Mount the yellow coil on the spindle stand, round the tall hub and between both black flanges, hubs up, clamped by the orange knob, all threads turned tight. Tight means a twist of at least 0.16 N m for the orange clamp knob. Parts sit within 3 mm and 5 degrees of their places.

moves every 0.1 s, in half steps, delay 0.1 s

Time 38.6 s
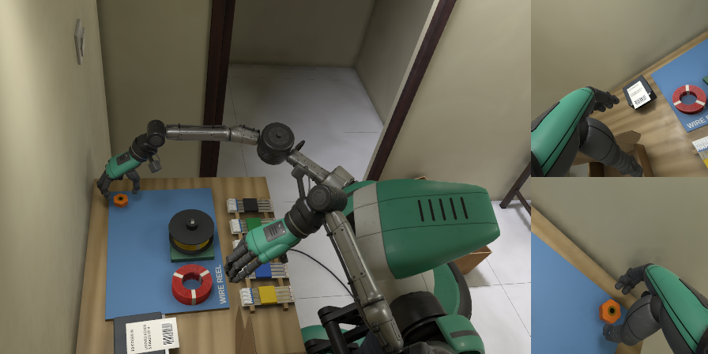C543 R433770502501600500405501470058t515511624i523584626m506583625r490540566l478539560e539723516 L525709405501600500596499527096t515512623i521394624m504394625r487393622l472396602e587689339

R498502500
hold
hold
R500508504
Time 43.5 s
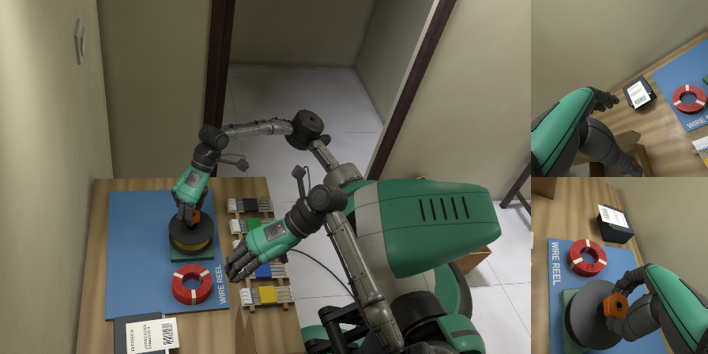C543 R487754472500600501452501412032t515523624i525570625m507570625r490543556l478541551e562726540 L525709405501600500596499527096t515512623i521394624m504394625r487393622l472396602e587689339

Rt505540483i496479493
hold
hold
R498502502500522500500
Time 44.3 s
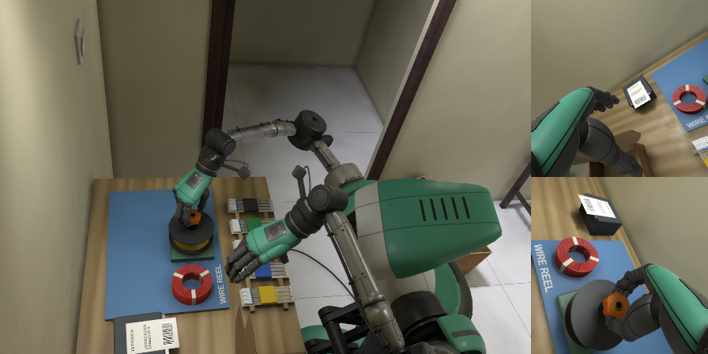C543 R487755472500600500431500428032t517523624i524570625m507570625r490543556l478541551e564727542 L525709404501600500596499527096t515512623i521394624m504394625r487393622l472396602e587689339

R500502502500598500500e490490492
R500502502500598500500
R500502502502596502500
R500502502502584502500
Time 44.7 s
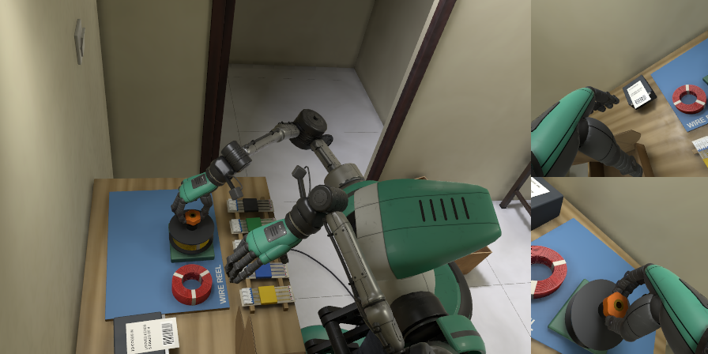C543 R487755472501600499401501485032t517523624i524570625m507570625r490543556l478541551e563725541 L525709404501600500596499527096t515512623i521394624m504394625r487393622l472396602e587689339

R500502502502566500500
R500502504500540500500
Rt503539483
hold
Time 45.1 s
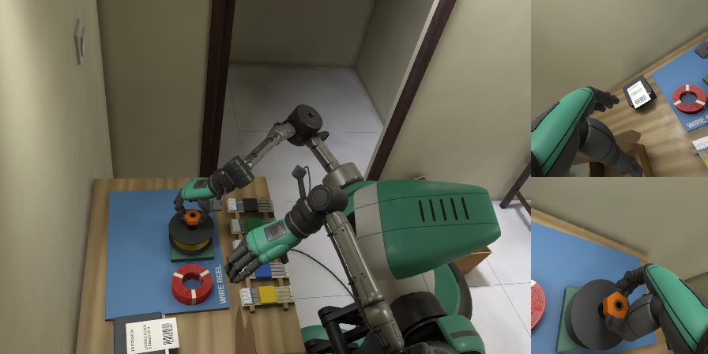C543 R487755472500600500404500528032t517523624i524570625m507570625r490543556l478541551e558718535 L525709404501600500596499527096t515512623i521394624m504394625r487393622l472396602e587689339

hold
Rt500521494i498489497m499490496
R500502502t500500501i500500501m500499500
Rt500499500i500501500m500501500
Rt500499500i500502500m500502500
Rm500502500
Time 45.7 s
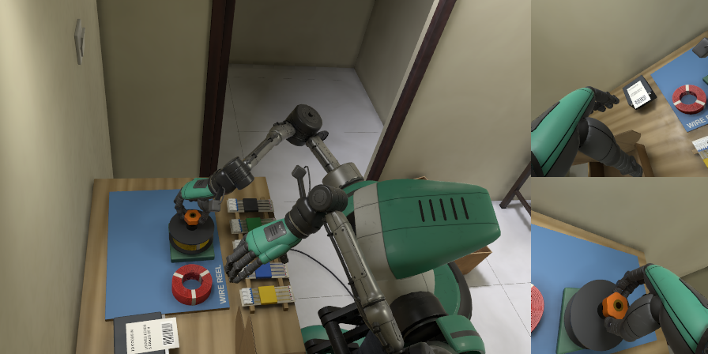C543 R487755472500600500405500532036t517520624i524572626m507571625r490543556l478541551e558718535 L525709405501600500596499527096t515512623i521394624m504394625r487393622l472396602e587689339

R500502502t500499500i500502500m500503500
Rt499492500i500508500m500508500r500500503l500500502
Rt498487499i500512499m500511500r500499504l500499503
Rt498491500i500508500m500508500r500498507l501498506
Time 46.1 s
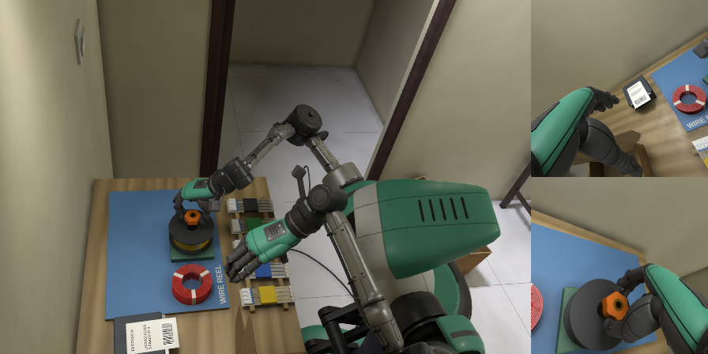C543 R487756472500600500405500532047t517515624i524578626m507577625r490543558l478541552e558718535 L525709405501600500596499527096t515512623i521394624m504394625r487393622l472396602e587689339

Rt499497500
Rr500501503l500500503
Rr500500502l500500502
R484498492500498500500t500501500r500500502
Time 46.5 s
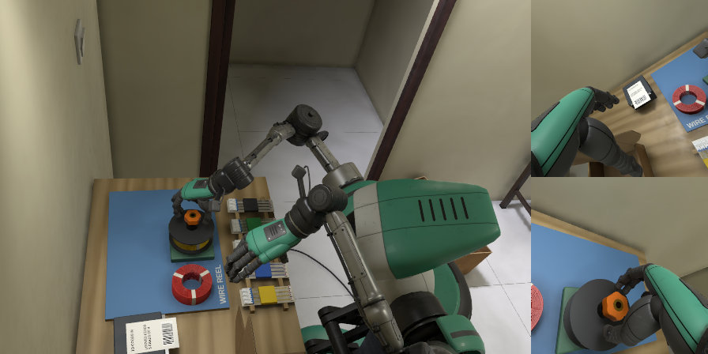C543 R487756472500600500405500532059t515509624i524584626m507583625r490542563l478540558e558718535 L525709405501600500596499527096t515512623i521394624m504394625r487393622l472396602e587689339

R457496481500492500500r500499502e475490477
R439496478500488500500l501500501
R438498486500488500500
R446498505500488500500t500506500l500500501
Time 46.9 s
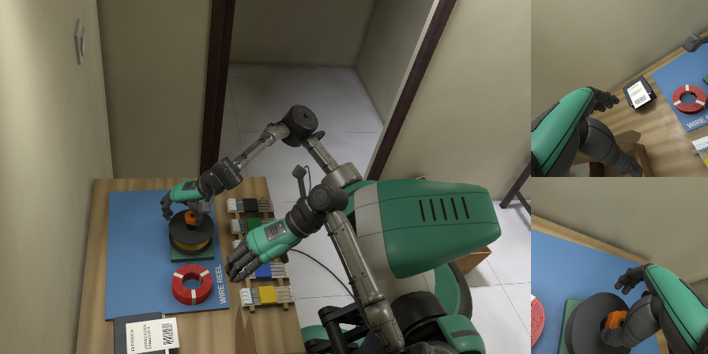C543 R479755469501600500404500526064t516504624i524584626m507583625r490541566l479539559e554716531 L525708404501600500596500527096t515512623i521394624m504394625r487393622l472396602e587689339

R457498525500488500500t498508500
R477500541500488502500t497508500
R497500548500488502500t494505500
R519500543500486500500
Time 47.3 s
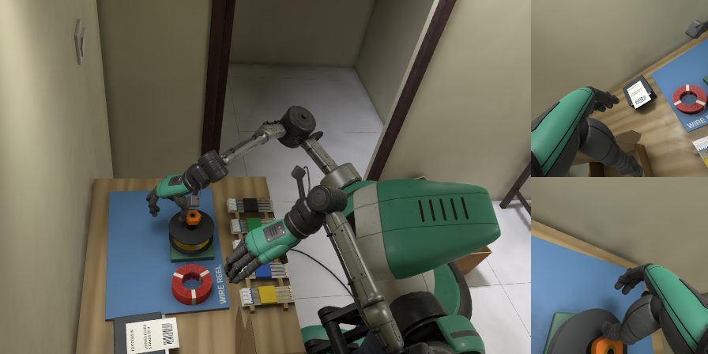C543 R471755473500600500402500519055t519514624i524584626m507583625r490541566l478539560e553716530 L525709404501600500596499527096t515512623i521394624m504394625r487393622l472396602e587689339

R537500531500486500500t494498500
R546500511500486500500t496495500
R550500491500488500500t498494500
R541500469500488500500t501493500
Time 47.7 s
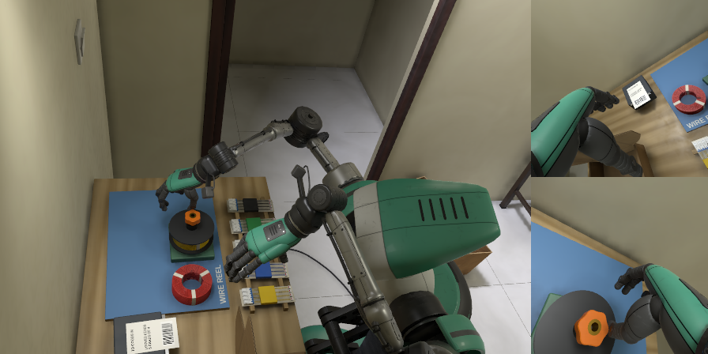C543 R478755478500600500400500510052t511516624i524584626m507583625r490541566l478539560e559721537 L525709405501600500596499527096t515512623i521394624m504394625r487393622l472396602e587689339

R525500453500488500500t503493500
R502500446500488500500t505494501
R482500446500488500500t508498501
R465500459498488500500t509504501
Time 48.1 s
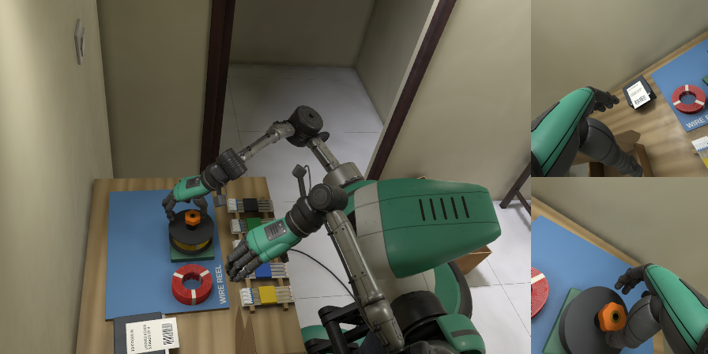C543 R483755471500600500400500502064t508504623i524584626m507583625r490541566l478539560e559720537 L525708405501600500596500527096t515512623i521394624m504394625r487393622l472396602e587689339

R451500477498488500500t508509501e473494477
R450500503500488500500t504511500e482504487
R457500525500488500500t500511500e494508498
R473498539500488502500t497508500
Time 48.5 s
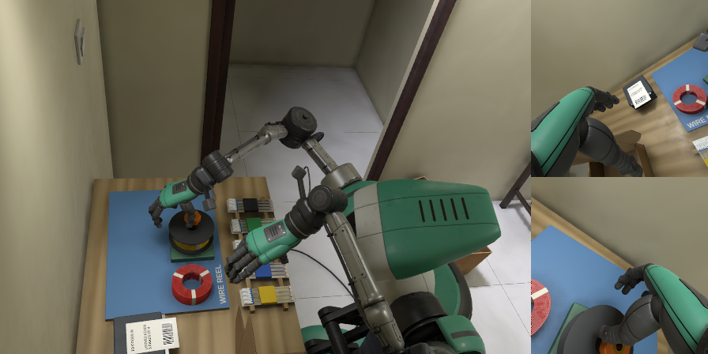C543 R474755466501600501400501492060t521508624i524584626m507583625r490541566l478539560e554718532 L525709404501600500596499527096t515512623i521394624m504394625r487393622l472396602e587689339

R495500546498488502500t494504500
R517500544500486500500t493501500
R535500533500486500500t493496500
R546500513500488500500t495492500
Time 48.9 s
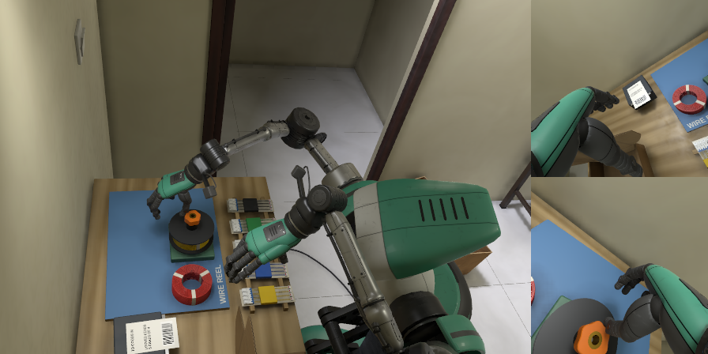C543 R474755474500600500401501484049t516520624i524584626m507583625r490541566l478539560e557721536 L525709405501600500596499527096t515512623i521394624m504394625r487393622l472396602e587689339

R550502491500488500500t498490500
R543500469500488500500t500490500
R529500453500488500500t504492501
R506498446500488500500t507496501
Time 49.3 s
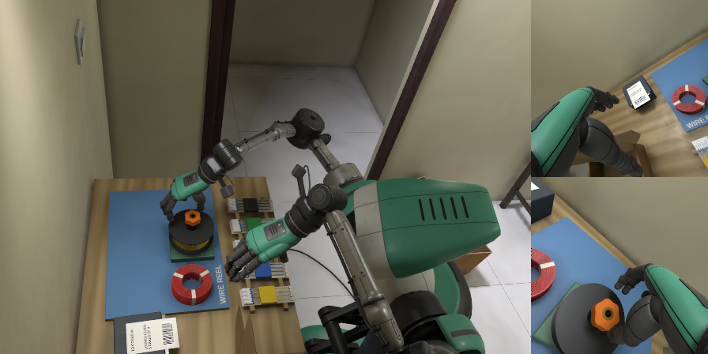C543 R482756472500600500403500476060t508508623i524584626m507583625r490541566l478539560e562725540 L525708405501600500596499527096t515512623i521394624m504394625r487393622l472396602e587689339

R482498446500488500500t508500501
R465500459500488500500t508505501
R453500479498488500500t505509501
R452500503498488500500t501511500
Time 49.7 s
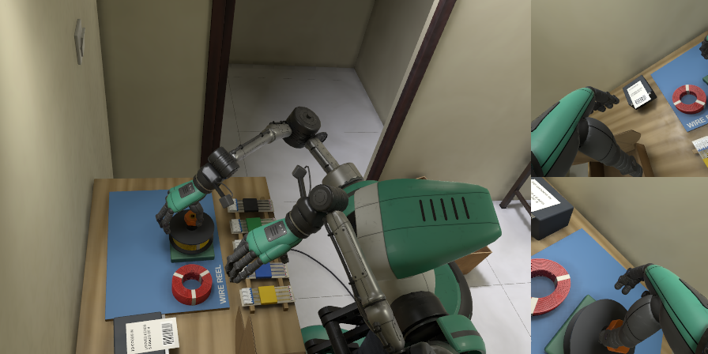C543 R479756463500600501406500467066t518502624i524584626m507583625r490541566l478539560e557720535 L525708404501600500596500527096t515512623i521394624m504394625r487393622l472396602e588689339

R459500525500488500500t498510500
R475500539500488500500t495507499
R495500548500488500500t493502500
R517502546500486502500t492498500
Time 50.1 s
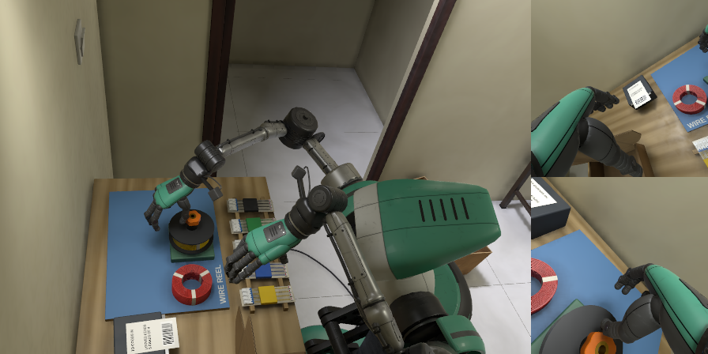C543 R473755466501600500408501460053t521515624i524584626m507583625r490541566l478539560e555720534 L525709404501600500596499527096t515512623i521394624m504394625r487393622l472396602e587689339

R537502533500486502500t493494500
R548502513500488500500t496491500
R552500491500488500500t500490500
R543498471500488500500t503491501
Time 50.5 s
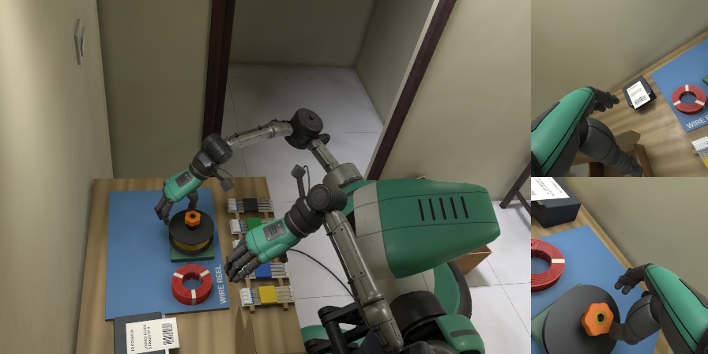C543 R479756473500600500412500452054t509515623i524584626m507583625r490541566l478539560e561724539 L525709405501600500596499527096t515512623i521394624m504394625r487393622l472396602e587689339

R529498455500488500500t507494501
R509500448500488498500t509498501e477486483
R488500446500488498500t509503501e467486475
R469500459500488500500t506507501e465482471
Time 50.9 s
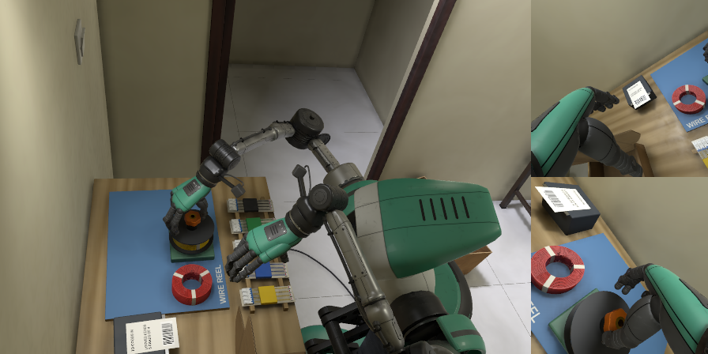C543 R484756464500600501417501444067t514501624i524584626m507583625r490541566l478539560e561724539 L525708405501600500596500527096t515512623i521394624m504394625r487393622l472396602e587689339

R455500479498488500500t503510500
R454498501498488500500t499510500
R461502525498488500500t496509500
R475500541500486502500t494504500
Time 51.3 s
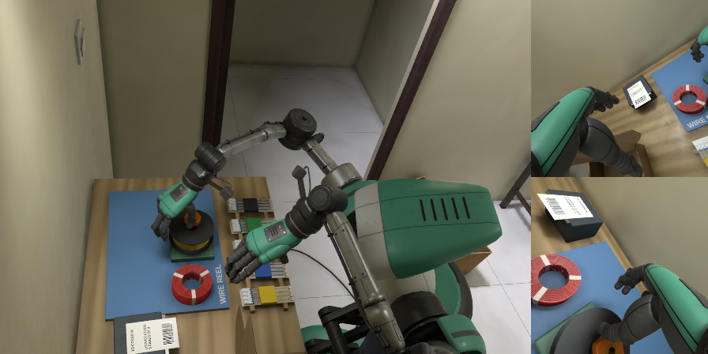C543 R477756460501600500421501438059t522510624i524584626m507583625r490541566l478539560e555721534 L525709404501600500596500527096t515512623i521394624m504394625r487393622l472396602e588689339

R495502550500486500500t492500500
R517502546500488500500t493496500
R539502535500488500500t495492500
R550500515500488500500t499490500
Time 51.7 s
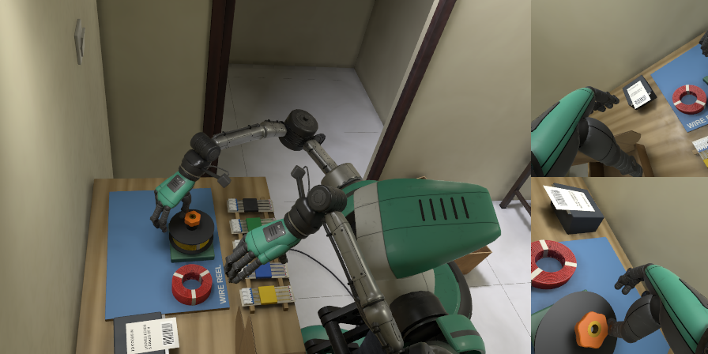C543 R475756468500600500427500432049t514519624i524584626m507583625r490541566l478539560e557723536 L525709404501600500596499527096t515512623i521394624m504394625r487393622l472396602e587689339

R554500494500488500500t502490500
R547500471500488500500t506492500
R533500455500486500500t508497501
R512498446500486498500t509501501
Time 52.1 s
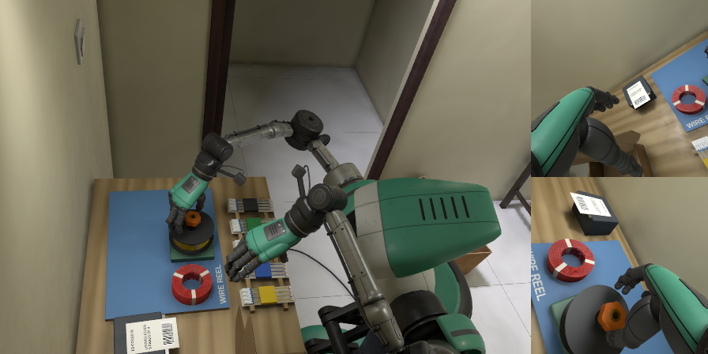C543 R485756467500600500434500425064t509504623i524584626m507583625r490541566l478539560e561726540 L525708405501600500596499527096t515512623i521394624m504394625r487393622l472396602e587689339

R490498446500488498500t510506501
R471500457500488500500t507510501
R457500477498488500500t501513500
R458500489498490500500t498511500
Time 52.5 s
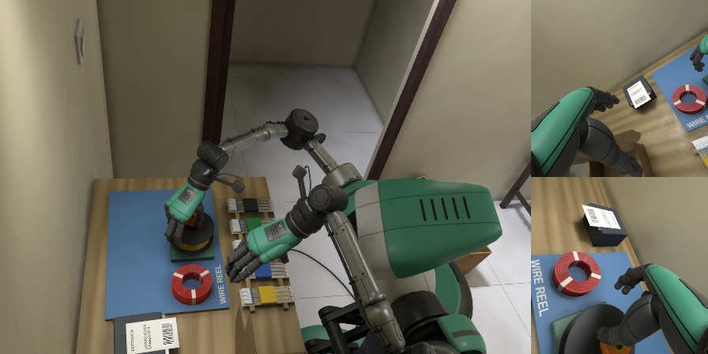C543 R483756458500600501441501419063t522505624i524584626m507583625r490541566l478539560e556722535 L525708404501600500596500527096t515512623i521394624m504394625r487393622l472396602e588689339

R470500489t495507500
R500500486t494502500
R532498489t496498500e510508512
R552498503t498496500e525520527
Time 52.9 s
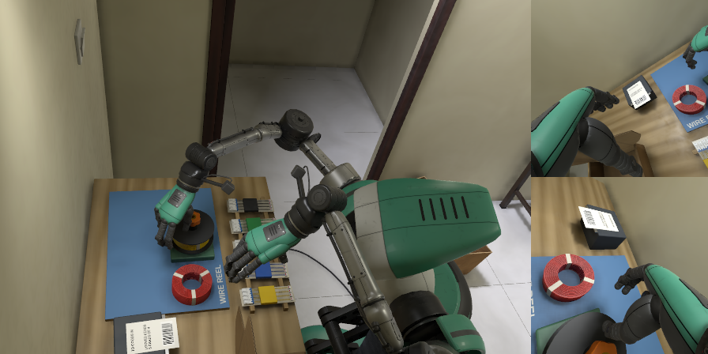C543 R479757456501600500444500417054t516514624i524584626m507583625r490541566l478539560e552720531 L525709405501600500596499527096t515512623i521394624m504394625r487393622l472396602e587689339

R555498520
R543500539
R527498551
R508500560
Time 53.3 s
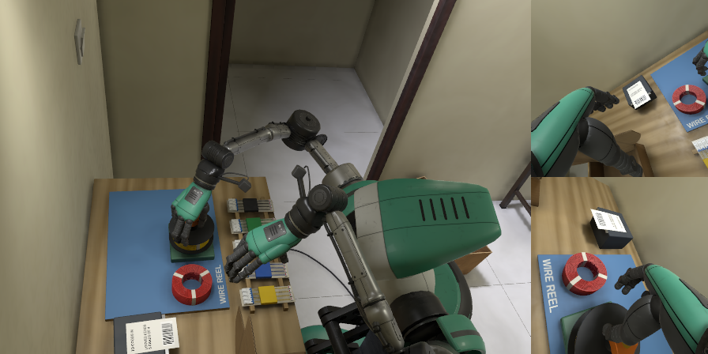C543 R489756461500600500443500418058t515511624i524584626m507583625r490541566l478539560e558724537 L525709405501600500596499527096t515512623i521394624m504394625r487393622l472396602e587689339

R488498560
R481500549
R489500524
R496500506
